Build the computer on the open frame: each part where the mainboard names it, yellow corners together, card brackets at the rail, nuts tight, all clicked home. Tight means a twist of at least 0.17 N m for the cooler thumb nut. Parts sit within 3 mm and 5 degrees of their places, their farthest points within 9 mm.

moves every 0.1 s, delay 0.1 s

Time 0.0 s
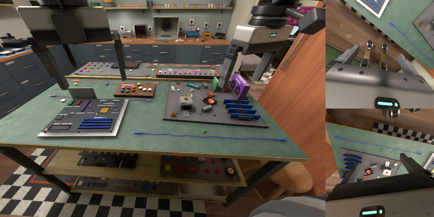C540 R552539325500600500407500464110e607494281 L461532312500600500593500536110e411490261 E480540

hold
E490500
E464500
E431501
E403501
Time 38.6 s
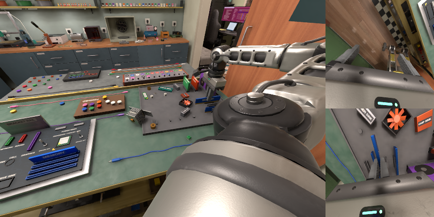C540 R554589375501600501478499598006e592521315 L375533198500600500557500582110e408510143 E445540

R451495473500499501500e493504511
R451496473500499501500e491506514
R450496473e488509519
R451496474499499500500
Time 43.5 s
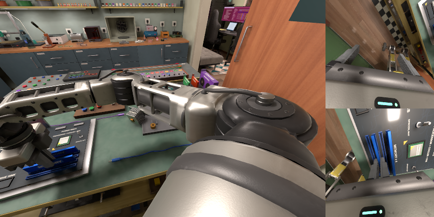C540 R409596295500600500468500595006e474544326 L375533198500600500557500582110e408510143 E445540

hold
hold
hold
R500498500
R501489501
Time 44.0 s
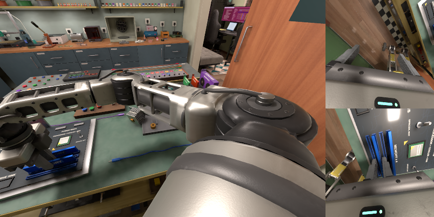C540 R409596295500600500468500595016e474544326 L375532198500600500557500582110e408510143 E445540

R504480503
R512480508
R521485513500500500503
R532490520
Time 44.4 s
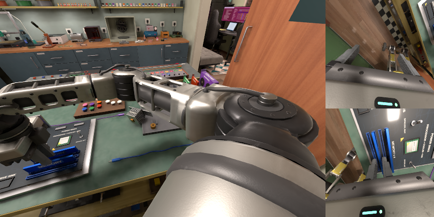C540 R411590296500600500468500595016e476541328 L375533198500600500557500582110e408510143 E445540

R541493525500501499500
R546497528
R547498529500501500500
R547499529500501500500
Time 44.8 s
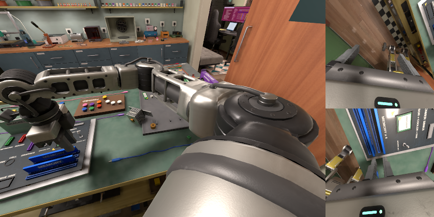C540 R427586306500600500469500595019e491540340 L375533198500600500557500582110e408510143 E445540

R548500529499501499500
R548501529499501499500
R547501529
R547501529500501500500
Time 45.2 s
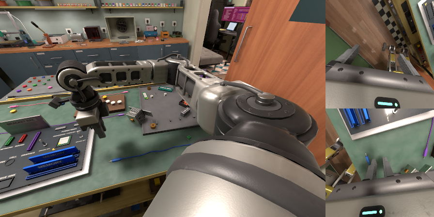C540 R448586319500600500470500595019e513540349 L375533198500600500557500582110e408510143 E445540

R547501528500502499500
R548501528
R547501529
R547502529500501500500
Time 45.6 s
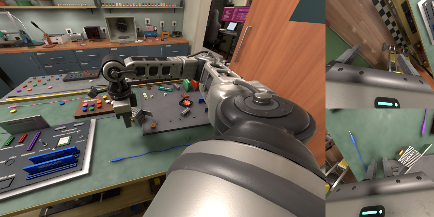C540 R468586332500600500472500596019e537539350 L375533198500600500557500582110e408510143 E445540

R547502529
R548502529500501500500
R548502529500501499500
R547502529500502499500
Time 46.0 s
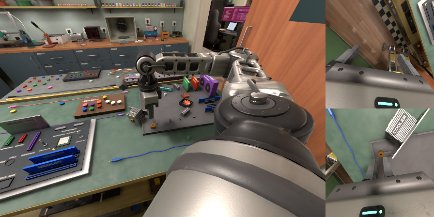C540 R488587344499600500473500596019e561534344 L375533198500600500557500582110e408510143 E445540

R547502529
R547503529
R547503529501501500500e526490477
R547504529e523494478
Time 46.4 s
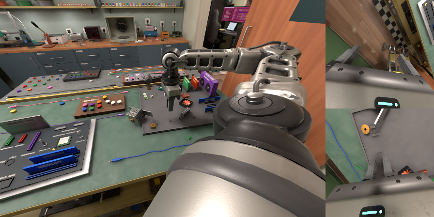C540 R508588357500600500475500597019e576528334 L375533198500600500557500582110e408510143 E445540

R547504529500501500500
R548505529
R548506529500501499500
R547505529
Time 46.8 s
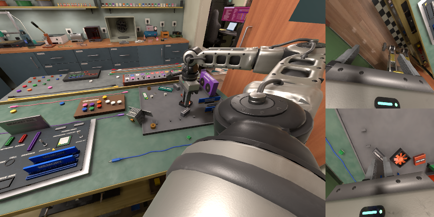C540 R529590370500600500476500597019e585525325 L375533198500600500557500582110e408510143 E445540

R547505529501501500500
R547505529501502500500e504502495
R546505528e500504501
R542505526e497504505
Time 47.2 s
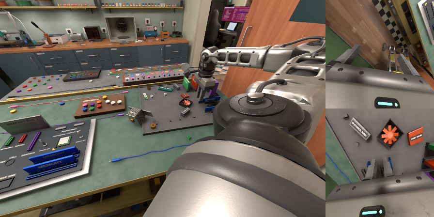C540 R549592382500600500478500598019e587524322 L375533198500600500557500582110e408510143 E445540

R536505522e496503506
R525504516500501500500
R516503510
R507502504
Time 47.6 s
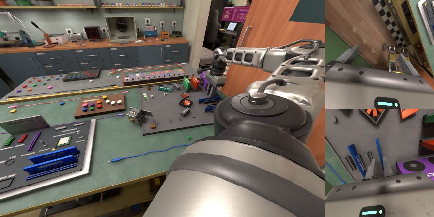C540 R565594392500600500479500598019e586526324 L375533198500600500557500582110e408510143 E445540

hold
hold
R500506501
R501512501500499499500
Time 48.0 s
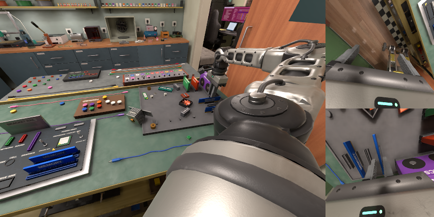C540 R566595393500600500480500598019e585526325 L375533198500600500557500582110e408510143 E445540

R501511501
R501506500
hold
R500501500
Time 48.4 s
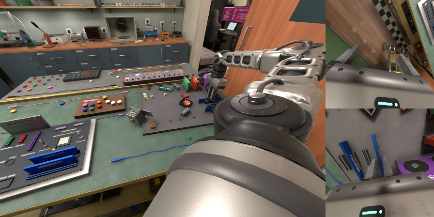C540 R567598393501600500479500598019e585526325 L375533198500600500557500582110e408510143 E445540

hold
hold
R500500500500500500481
hold
hold
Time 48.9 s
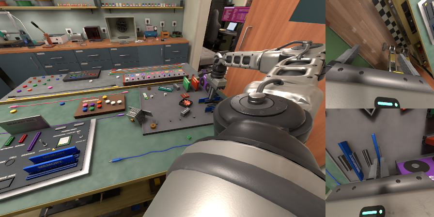C540 R567599393501600500479500598006e585527326 L375533198500600500557500582110e408510143 E445540

hold
R500499500
R500491500
R500482499
R498478498
R494479496
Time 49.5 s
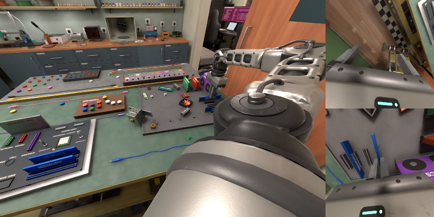C540 R567595393501600500479500598006e585526325 L375533198500600500557500582110e408510143 E445540

R484483492
R475486486
R466487480500499500500e505499493
R459488476e503500496
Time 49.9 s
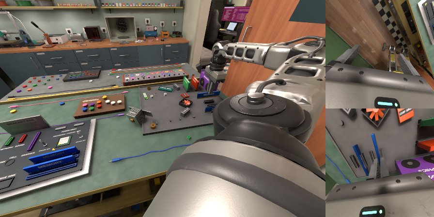C540 R560587389501600500479500598006e587524323 L375533198500600500557500582110e408510143 E445540

R455490474500499501500e501501499
R454491473e497501504
R454492473500499500500e495503507
R454493474
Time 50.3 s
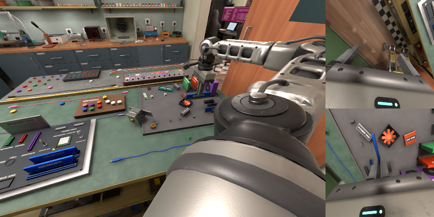C540 R542583378500600501477499597006e587524322 L375533198500600500557500582110e408510143 E445540

R454493474499499501500
R454494474499499501500
R455495474
R455497474500499500500
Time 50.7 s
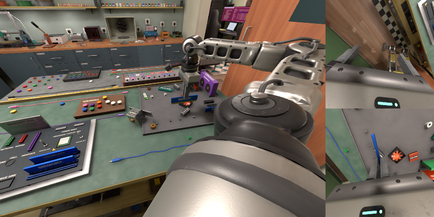C540 R522580367500600500476500597006e583526327 L375533198500600500557500582110e408510143 E445540

R455497473
R454497473500499500500
R454497474
R455498474499499501500
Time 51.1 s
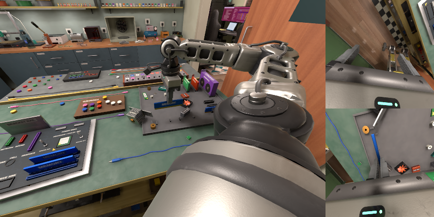C540 R503579355501600501475499597006e572530337 L375533198500600500557500582110e408510143 E445540

R455498474499498501500
R454498474
R454498474500499500500
R454498474 L500500500
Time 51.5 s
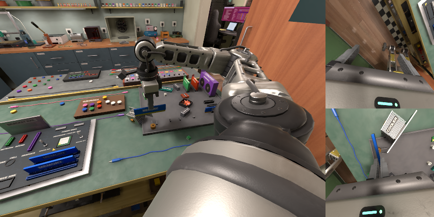C540 R484578344500600500473500596006e554535346 L375533198500600500557500582110e408510143 E445540

R455498474500499500500e449505510
R455499474
R454499473500499501500
R454499473
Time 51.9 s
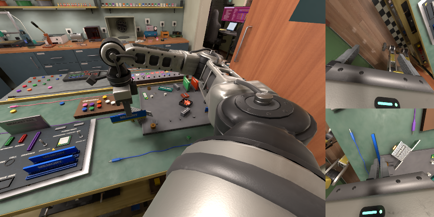C540 R464576333501600500472500596006e532538350 L375533198500600500557500582110e408510143 E445540

R455499473500499500500e451493495
R455499474500499500500e451490491
R455500474500499501500e452494487
R455502474500498501500
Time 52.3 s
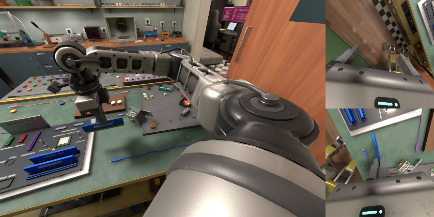C540 R445576321501600500471500596006e509536348 L375533198500600500557500582110e408510143 E445540

R455502474
R455504474
R455506474500499500500
R457509475
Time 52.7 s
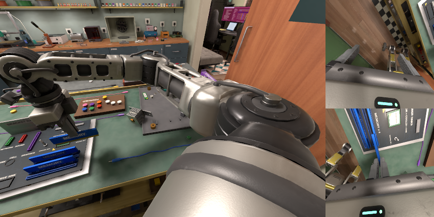C540 R425578309501600500469500595006e489536339 L375533198500600500557500582110e408510143 E445540

R464514480500499501500
R473519485
R484522491
R493521496
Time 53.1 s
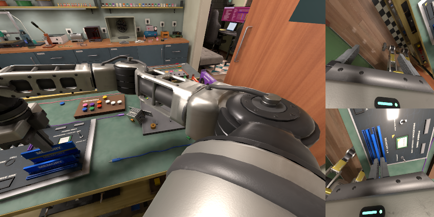C540 R410583300501600500468500595006e475537328 L375533198500600500557500582110e408510143 E445540

R498512499
hold
R500500500
hold
R501501500
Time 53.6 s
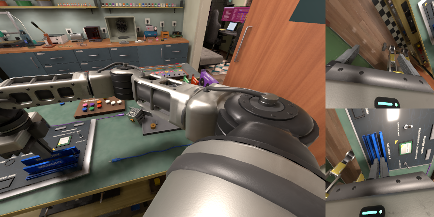C540 R408589299500600500468500595006e474540326 L375533198500600500557500582110e408510143 E445540

R501505501
R501510501
R501509500
R500505500
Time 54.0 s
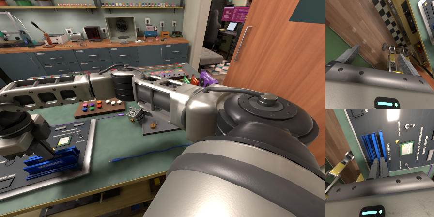C540 R408592299500600500468500595006e475541326 L375533198500600500557500582110e408510143 E445540

hold
R500502499500500500500
hold
hold
R500500500
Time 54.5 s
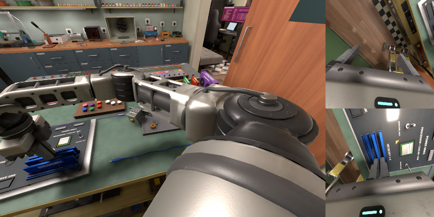C540 R408592299500600500468500595006e475541327 L375533198500600500557500582110e408510143 E445540

hold
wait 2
R500500500500500500510
R500500500500500500507
hold
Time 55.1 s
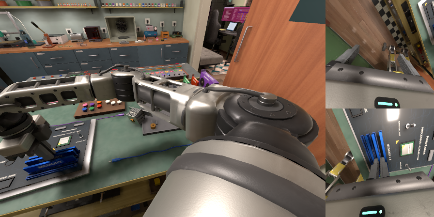C540 R408592299500600500468500595011e475541327 L375533198500600500557500582110e408510143 E445540

hold
R499499500
R499496499
R499494499
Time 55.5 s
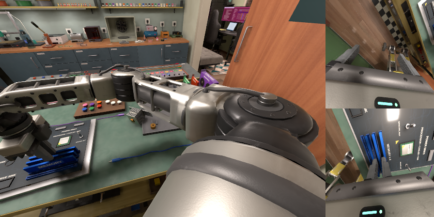C540 R408592299500600500468500595013e475541326 L375533198500600500557500582110e408510143 E445540

hold
hold
R500500500500500500487
hold
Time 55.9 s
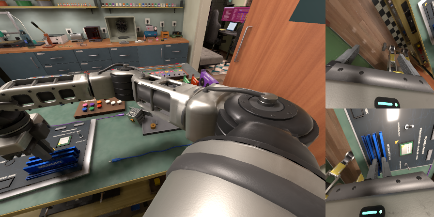C540 R408590299500600500468500595010e474541326 L375533198500600500557500582110e408510143 E445540

hold
R500504500
R500508500
R500512500
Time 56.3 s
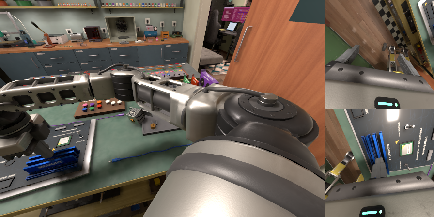C540 R408591299500600500468500595000e474541326 L375533198500600500557500582110e408510143 E445540

R500514500
R501518501
R501523501
R501524501
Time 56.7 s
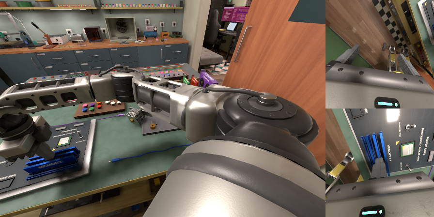C540 R407593299499600501468499595000e474542327 L375533198500600500557500582110e408510143 E445540

hold
R501524501
hold
R501523501
R500514500
R500502500
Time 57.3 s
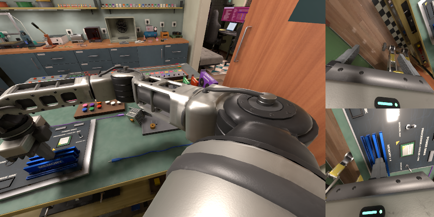C540 R407593300499600501468499595000e474542327 L375533198500600500557500582110e407510143 E445540

R503492501
R507484503
R516482507
R527488512500501500519
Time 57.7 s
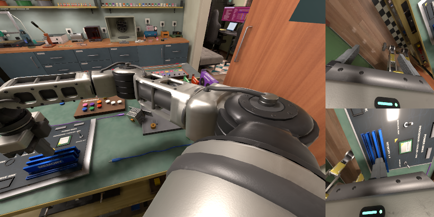C540 R410588300500600500468500595000e475540328 L375532198500600500557500582110e408510143 E445540

R538493518
R547496521500501500500
R551499523500501499500
R551501523500501499500
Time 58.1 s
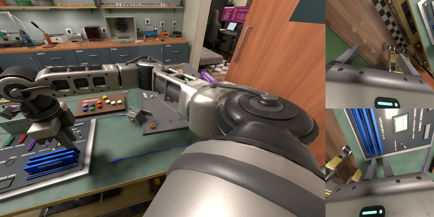C540 R427585308499600501469499595019e489540338 L375533198500600500557500582110e408510143 E445540

R551502523500501499500
R552502523
R552503523499501500500
R552504523
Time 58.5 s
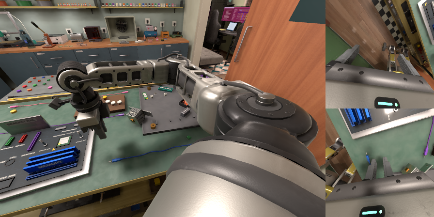C540 R449586318500600501470499596019e510540348 L375533198500600500557500582110e408510143 E445540

R551504523500502499500
R551503523
R551503523
R552504523500501500500
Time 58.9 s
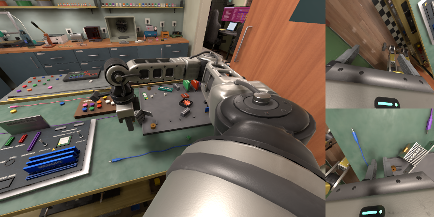C540 R471587328500600500472500596019e536539350 L375533198500600500557500582110e408510143 E445540

R552504523
R551504523500501499500
R551504523500501499500
R551504523
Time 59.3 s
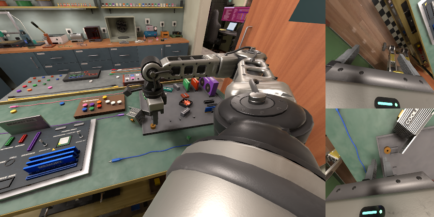C540 R493589338500600500474500596019e562534343 L375533198500600500557500582110e408510143 E445540

R552504523500501500500
R552503523500502500500e537485465
R551503523e533489465
R551504523500501500500e525490468
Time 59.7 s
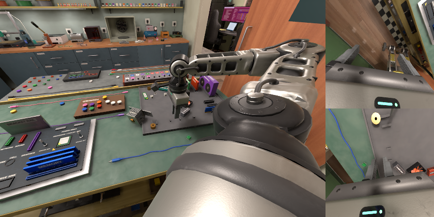C540 R515591348500600500476500597019e582526329 L375533198500600500557500582110e408510143 E445540

R551504523500501499500e522491470
R552503523500501499500
R551503523500501500500
R551504523
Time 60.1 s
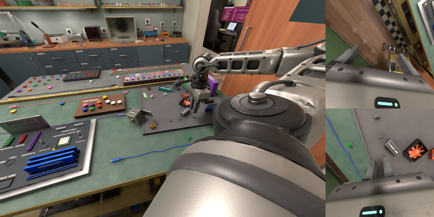C540 R537592358500600500477500597019e592522316 L375533198500600500557500582110e408510143 E445540

R551504523500501499500
R551503523e506501489
R547503521501501500500e504504493
R541503519501501500500e502504497
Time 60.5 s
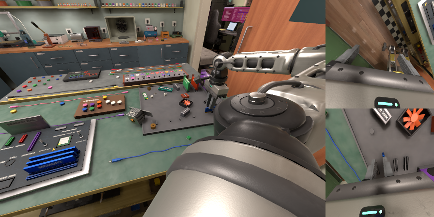C540 R559594368500600500478500598019e595521309 L375533198500600500557500582110e408510143 E445540

R530503514
R519502508
R509501504
hold
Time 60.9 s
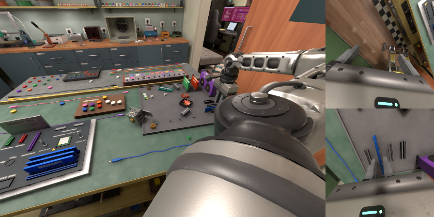C540 R570595373500600500479500598019e596522308 L375533198500600500557500582110e408510143 E445540

hold
hold
R500500500
R500502500
R500508499
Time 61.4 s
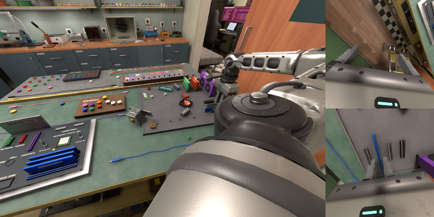C540 R571595374500600501479500598019e596522308 L375533198500600500557500582110e408510143 E445540

R499512499
R499510499
R499505500
R500502500
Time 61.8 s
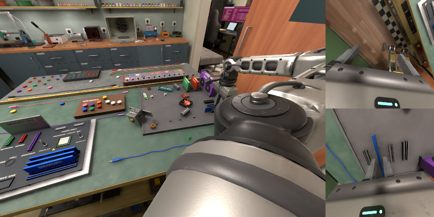C540 R570599373500600500479500598019e595522309 L375533198500600500557500582110e408510143 E445540

hold
hold
R500500500500500500481
hold
hold
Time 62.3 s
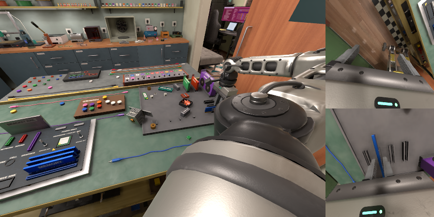C540 R570599373500600500479500598007e595522309 L375533198500600500557500582110e408510143 E445540

hold
R500499500
R500492500
R500484500
R498481499
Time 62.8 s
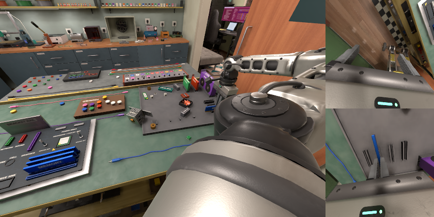C540 R570597373500600501479500598006e595522308 L375533198500600500557500582110e408510143 E445540

R496482497
R488485494
R478487489e501501498
R468490484499499500500
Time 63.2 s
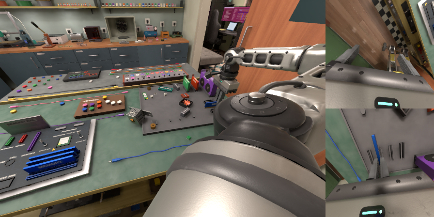C540 R567590371500600501479500598006e596520307 L375533198500600500557500582110e408510143 E445540

R460492480
R455494477500499500500
R453494477500499501500
R454495477500499501500
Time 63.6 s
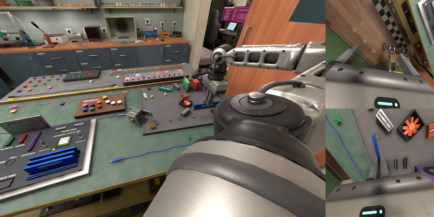C540 R549586362501600501478500597006e595520307 L375533198500600500557500582110e408510143 E445540

R454495477e492506517
R453496477499499500500
R453496477
R454496476500499500500
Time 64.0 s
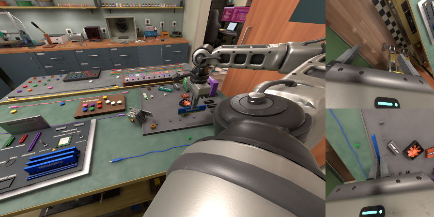C540 R529584352500600500476500597006e592521315 L375533198500600500557500582110e408510143 E445540

R454496476
R454496477500499501500
R454496477
R454496477499499500500
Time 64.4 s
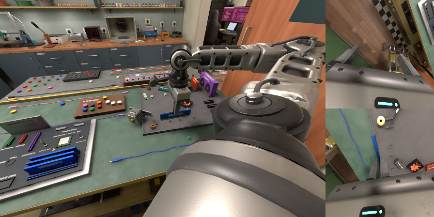C540 R510583342500600501475499597006e583525328 L375533198500600500557500582110e408510143 E445540

R454497477
R453497477500499500500
R453496477
R454496477500499501500
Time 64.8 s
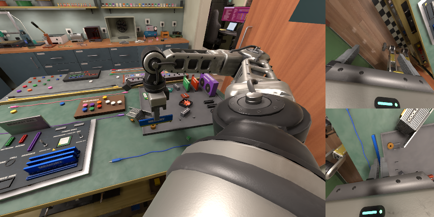C540 R490581332501600500474500596006e563533342 L375533198500600500557500582110e408510143 E445540

R454496477e442513517
R454496476500499500500e439508512
R454496476
R453497476500499500500
